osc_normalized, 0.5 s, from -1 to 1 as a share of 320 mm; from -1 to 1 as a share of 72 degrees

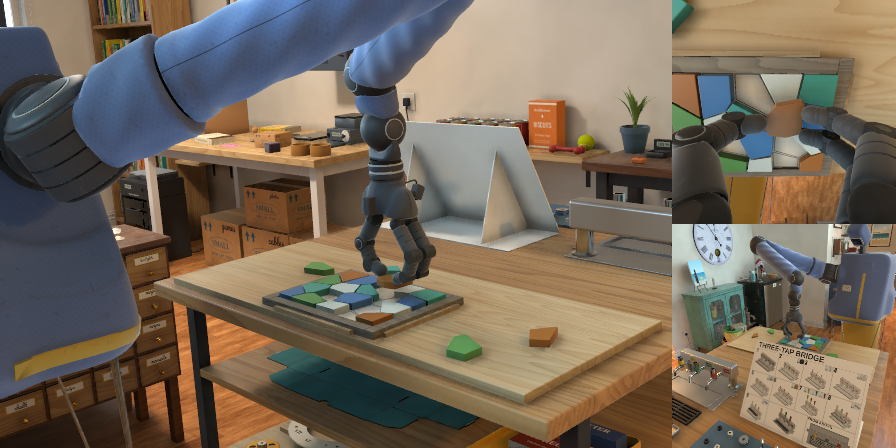R 612 -202 904, 1 -1 -100, 5 -100 1, 39, tips 0 -32 159, 15 30 160, -15 30 160. Camera -273 -1321 1341, 55 80 -23, 81 -58 -6

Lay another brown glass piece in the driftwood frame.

[-0.035, -0.012, -0.026, -0.001, 0.003, 0.113, 0.68, 0.000, 0.000, 0.000, 0.000, 0.000, 0.000, 0.000, 0.000, 0.000]
